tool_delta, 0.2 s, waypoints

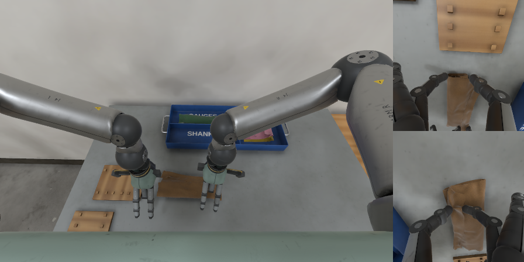R 54 633 216, -7 100 -1, -11 -1 -99, 17, tips 0 -20 143, 23 98 133, 0 14 143, -23 98 133. L -166 618 195, 0 100 -2, 5 2 100, 41, tips 0 30 145, 23 -103 129, 0 -28 147, -23 -103 129. Base. Head 0 54. Camera 670, 0 81 58, 100 0 0

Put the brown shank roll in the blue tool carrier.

R499498500500500500498t500504500i500499500m500497500r500499500 L500500500t500499500i500500500m500500500r500500500 B500500500 E499500
